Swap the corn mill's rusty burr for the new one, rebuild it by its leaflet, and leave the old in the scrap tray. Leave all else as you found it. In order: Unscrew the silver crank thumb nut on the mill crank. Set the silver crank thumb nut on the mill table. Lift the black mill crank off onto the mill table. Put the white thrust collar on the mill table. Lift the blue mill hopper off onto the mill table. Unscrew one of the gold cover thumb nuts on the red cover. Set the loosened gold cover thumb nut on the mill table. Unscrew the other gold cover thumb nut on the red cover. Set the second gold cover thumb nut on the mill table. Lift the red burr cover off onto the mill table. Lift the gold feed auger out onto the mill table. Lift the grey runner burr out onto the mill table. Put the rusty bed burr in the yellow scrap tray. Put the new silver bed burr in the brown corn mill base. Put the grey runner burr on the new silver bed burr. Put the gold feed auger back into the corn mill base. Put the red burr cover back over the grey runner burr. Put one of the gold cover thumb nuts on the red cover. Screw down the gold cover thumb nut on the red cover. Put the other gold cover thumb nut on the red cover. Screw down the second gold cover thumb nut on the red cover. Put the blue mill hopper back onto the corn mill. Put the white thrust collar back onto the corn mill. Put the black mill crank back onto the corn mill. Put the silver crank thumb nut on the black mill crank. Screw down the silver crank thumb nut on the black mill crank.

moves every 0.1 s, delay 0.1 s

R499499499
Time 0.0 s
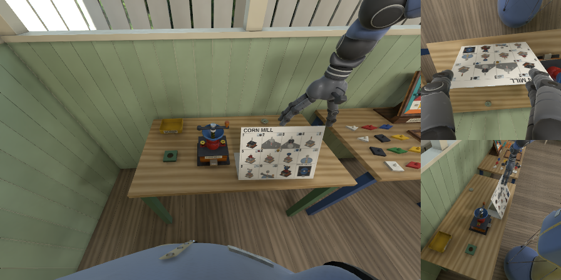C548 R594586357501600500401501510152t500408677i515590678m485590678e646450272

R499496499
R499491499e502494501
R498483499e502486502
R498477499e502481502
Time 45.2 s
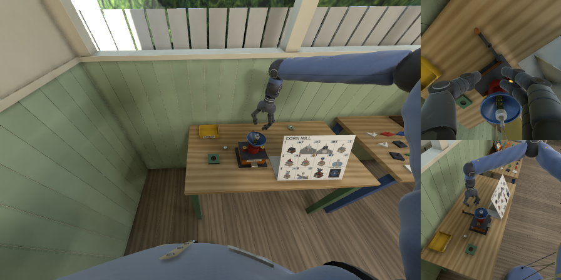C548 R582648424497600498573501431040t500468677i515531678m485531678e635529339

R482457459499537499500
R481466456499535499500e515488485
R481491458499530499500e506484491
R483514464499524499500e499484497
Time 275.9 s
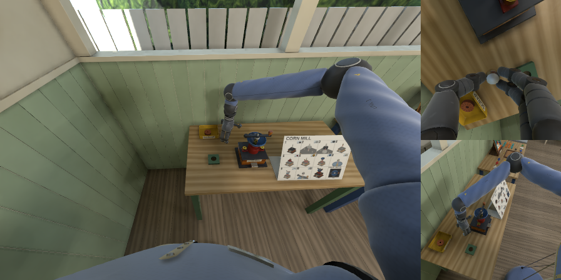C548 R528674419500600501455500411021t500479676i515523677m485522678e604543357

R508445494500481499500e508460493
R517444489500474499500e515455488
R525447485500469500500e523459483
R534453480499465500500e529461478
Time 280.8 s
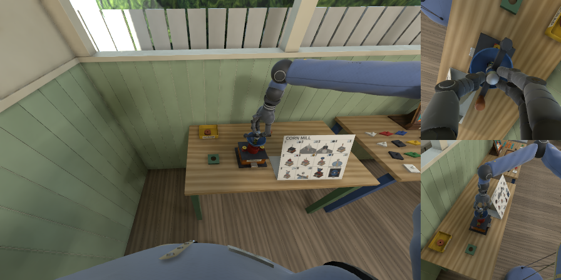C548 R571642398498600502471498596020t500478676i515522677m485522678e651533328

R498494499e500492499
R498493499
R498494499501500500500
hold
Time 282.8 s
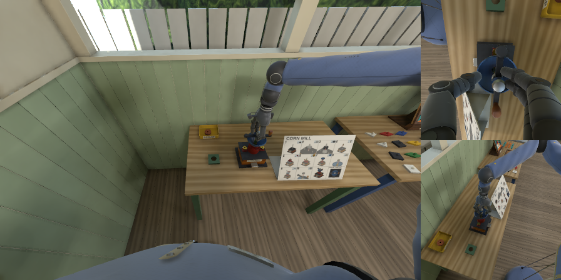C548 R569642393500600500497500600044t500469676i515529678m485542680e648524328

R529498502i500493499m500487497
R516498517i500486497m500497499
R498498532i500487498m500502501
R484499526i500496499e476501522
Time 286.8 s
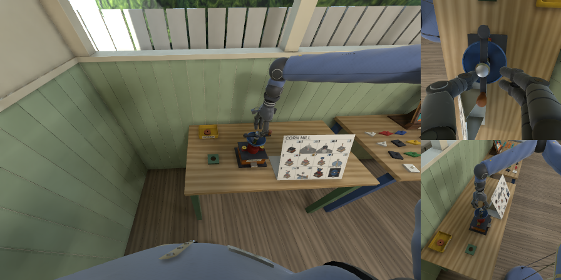C548 R574642403500600499497501600044t500462678i515528678m485529678e644523331

R474499500t500513498
R482499491t500513498
R490499481t500505499e505499496
R497498484t500499500
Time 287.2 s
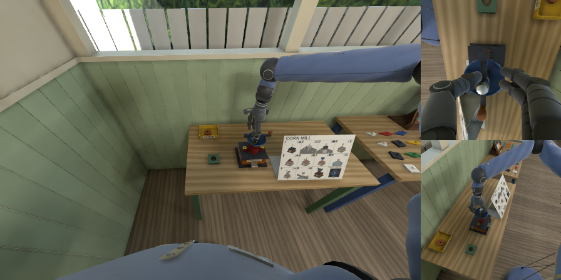C548 R564642402500600500498500600035t500471676i515529678m485529678e640524335

R499497492t500496501
hold
hold
hold
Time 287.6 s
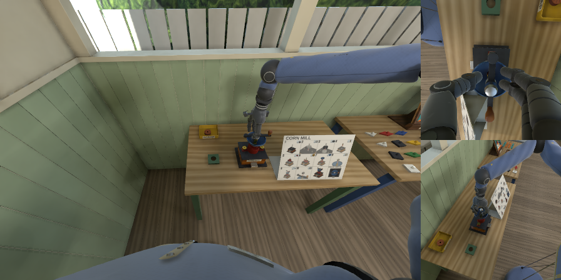C548 R563642398500600500498500600037t500470677i515529678m485529678e641523334

hold
R502499504
R504499506
R503499491
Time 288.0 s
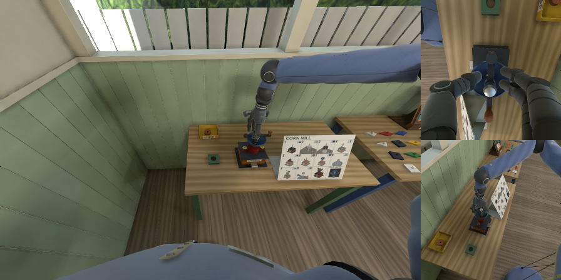C548 R563642399500600500498500600037t500469677i515529678m485529678e641523334

R503499476
R510498484
R518498500
R519500503m500490498
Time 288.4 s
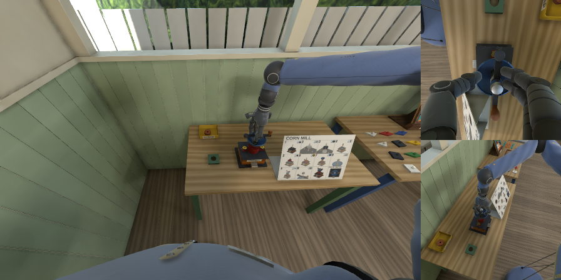C548 R566642394500600501497499600041t500469677i515529678m485538679e646524330

R515500501m500489498e505498495
R513499512m500491498e500500500
R511498524500500499500m500493499e494502506
R492499517m500499500e487502512
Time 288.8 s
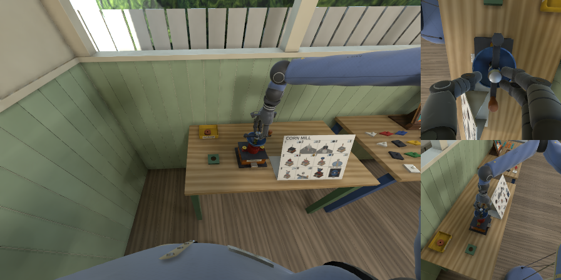C548 R573642398499600500498500600037t500469677i515530678m485528678e647523329

R473498504m500503501e484501514
R466498503t500505499e481502516
R473499508t500507499e483503514
R487499500t500505499e494502505
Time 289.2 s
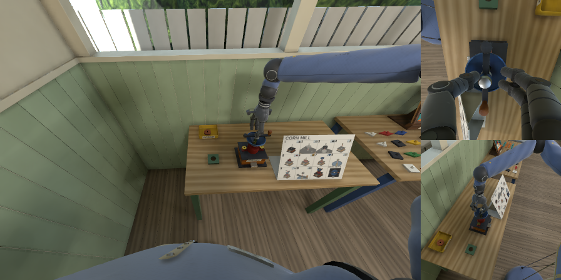C548 R566642402500600500497500600040t500466677i515530678m485528678e641523334

R500499487t500501500
R505498474
R504498469t500499500
R510498484
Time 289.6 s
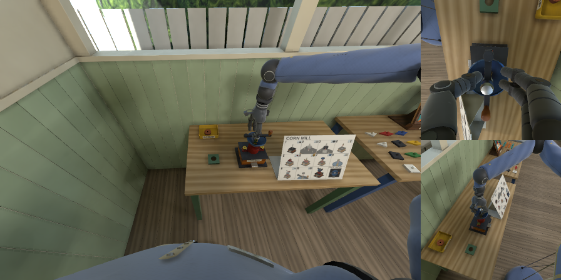C548 R564643400500600500497500600037t500470677i515530678m485529678e643523333

R517499501e510501492
R518500503m500489498e508500493
R514499501m500489498
R513498512m500490498
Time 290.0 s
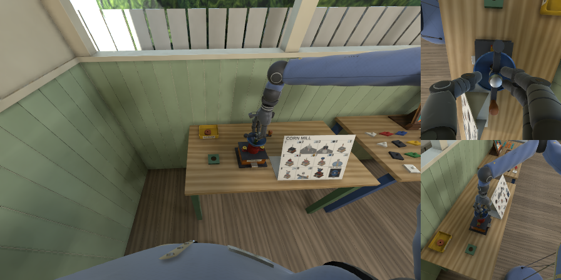C548 R570642396500600500497500600041t500469677i515530678m485536679e647523329

R511498524
R492499517m500500499
R472499504m500503501e484500514
R466499504m500504501e481501516
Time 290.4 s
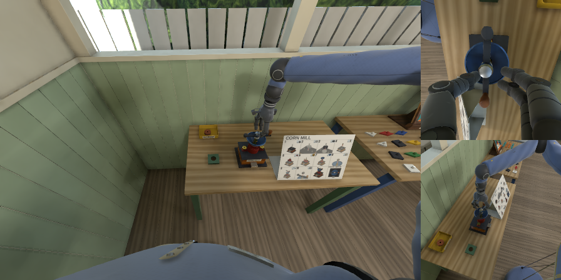C548 R573642402500600499497501600040t500465677i515530678m485526677e645524331

R473499508t500507499e483502514
R487499500e494502505
R500498487t500501500e508501494
R505498474e516502488
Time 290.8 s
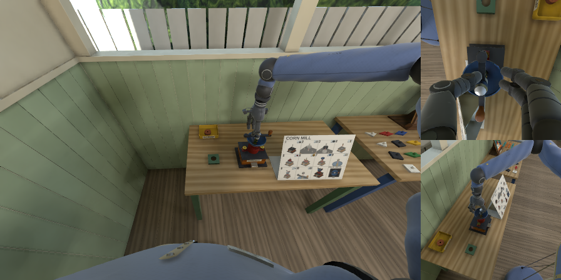C548 R563642403501600500497500600037t500470677i515530678m485529678e639523335

R504498469t500499500e517502487
R509498484e514501489
R517499501
R518500503m500489498
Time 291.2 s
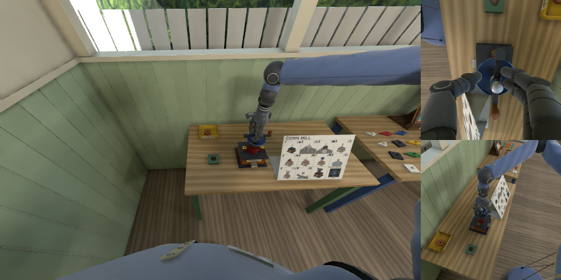C548 R566642395500600501497499600042t500469677i515530678m485538680e645523331

R514500501m500489498
R513499512m500490498
R511498524
R492499517m500499500e488501511
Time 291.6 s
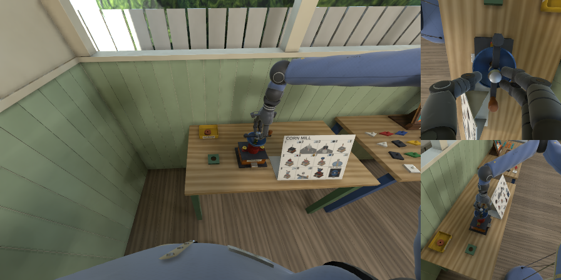C548 R573643398500600500497500600037t500469677i515530678m485528678e648524329

R472499503m500503501e484501514
R466499504m500504501e481501516
R473500508t500506499e483502514
R487499500t500504499
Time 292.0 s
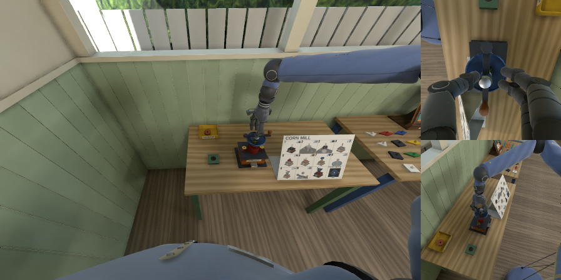C548 R567642402500600500497500600040t500465677i515530678m485527678e641524334

R500498487t500501500
R505497474
R504498469t500499500
R510499484
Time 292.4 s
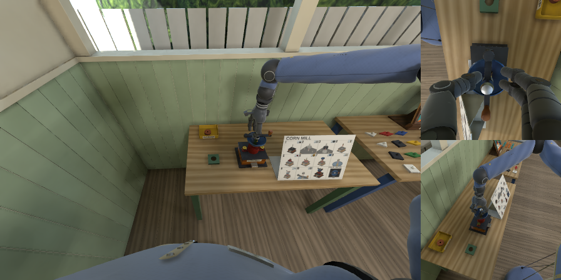C548 R564642400500600500497500600037t500470676i515530678m485529678e643524333

R517500501m500495499e508500493
R518501503m500490498
R514499501m500489498
R513498512m500490498
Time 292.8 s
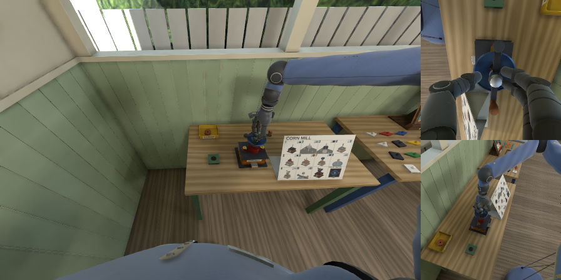C548 R570642395500600500497500600040t500469676i515530678m485535679e647523329

R511498524m500492498
R492499517m500499500
R472499504m500503501e482499515
R466499504m500504501
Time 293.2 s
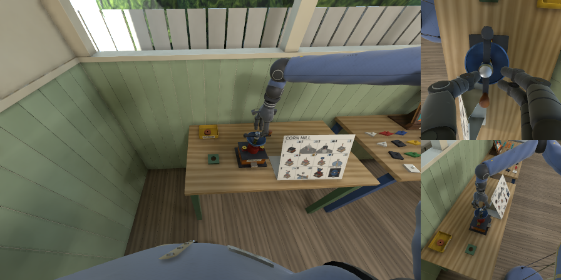C548 R573642402500600499498501600040t500465677i515530678m485525677e645524331

R472499507501500500500t500507499
R484499495
R494498481t500501500
R499498482
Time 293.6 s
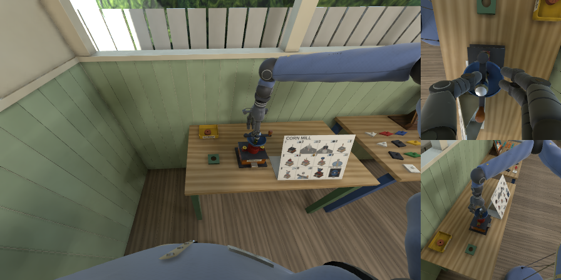C548 R563642402500600500497500600037t500470676i515530678m485529678e640524335

hold
Rt500499500
R498499500
R499497499t500495500i500504500m500504500
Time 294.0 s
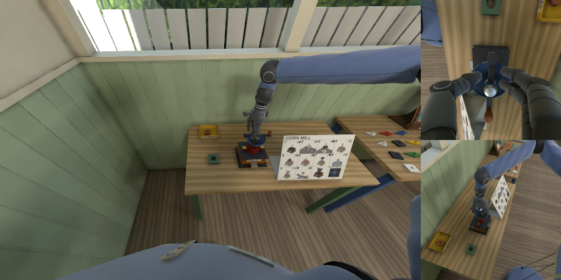C548 R562642399500600500497500600037t500470676i515530678m485529678e641524334

R499487499t500487500i500512500m500513500e498484498
R499475498t500480500i500520500m500520500e494469497
R498461498t500476500i500525500m500525500e497469494
R497455495t500474500i500527500m500527500e500475492
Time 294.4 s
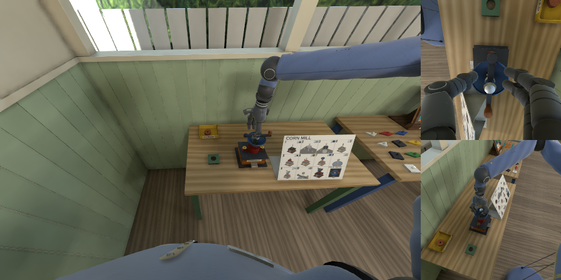C548 R562638398500600500497500600060t500457677i515540678m485540678e640517333

R496454489t500473500i500527500m500527500e502477490
R493456482t500474500i500524500m500527500e502476489
R489461473t500481499i500520499m500520499e499466486
R487467467m500511499e499468486
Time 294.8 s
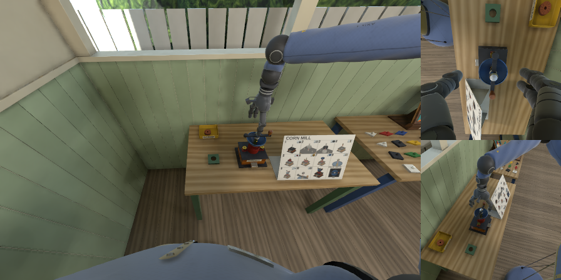C548 R561619394500600501497499600128t500424677i515574679m485574679e641505328

R486470465t500496499e498468485
R487473466t500498500e497467484
R489479473e498477488
R492485481
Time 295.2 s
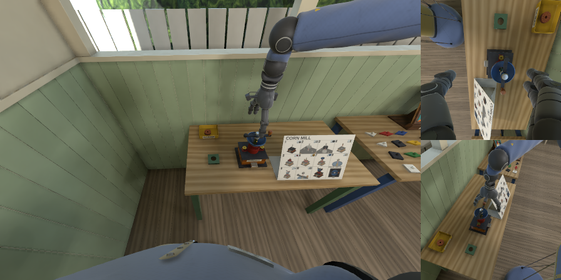C548 R556606380500600501497499600149t500413676i515585678m485585678e641489321

R496493490
hold
hold
hold
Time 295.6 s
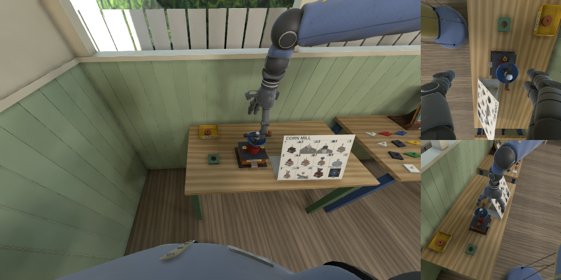C548 R554603375500600501497499600150t500413676i515585678m485585678e641486319

R498498498
hold
R498498498
hold
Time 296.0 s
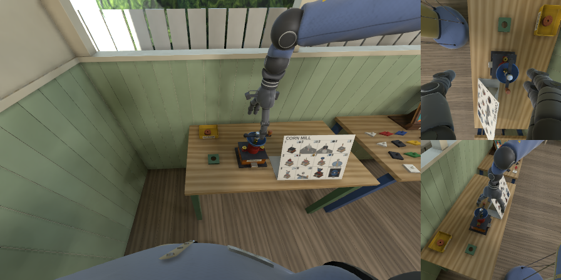C548 R554602375500600500497500600150t500413676i515585678m485585678e641486319

hold
hold
R499499498
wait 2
R498498499
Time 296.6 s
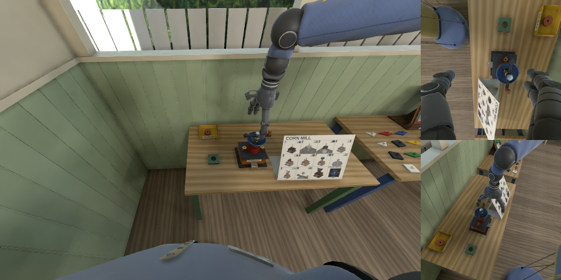C548 R554602375500600500497500600150t500413676i515585678m485585678e641486319

hold
hold
hold
hold
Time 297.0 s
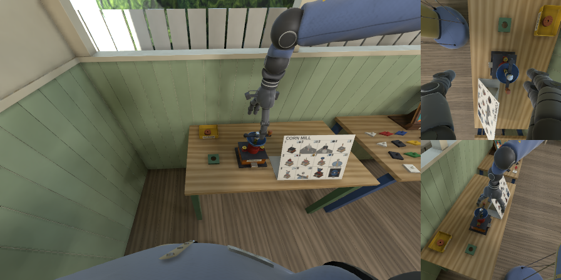C548 R554602375500600500497500600150t500413676i515585678m485585678e641486319

hold
hold
hold
hold
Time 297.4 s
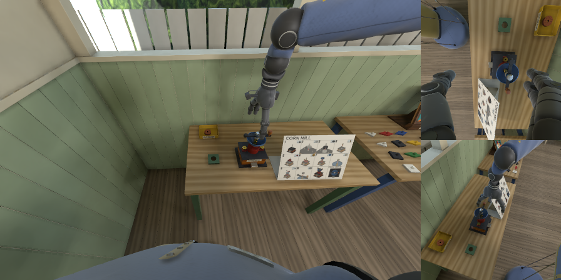C548 R554602375500600500497500600150t500413676i515585678m485585678e641486319

done
